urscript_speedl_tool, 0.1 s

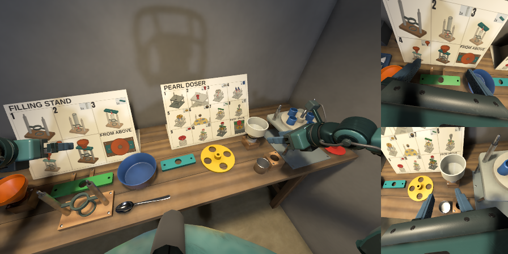R 311 399 389, -33 71 62, 88 -1 47, 51. L -422 353 298, -11 71 69, 99 1 15, 110. Base. Camera 578, 0 67 74, 100 0 0

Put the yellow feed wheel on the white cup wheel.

speedl(in_tool([0.017, -0.134, 0.159, 0.55, -0.03, -0.47]), a=5) # right
rq_move(131) # right
speedl(in_tool([0.000, 0.000, 0.000, 0.00, 0.00, 0.00]), a=5) # left
rq_move(0) # left
set_base([0.000, 0.000, 0.00])
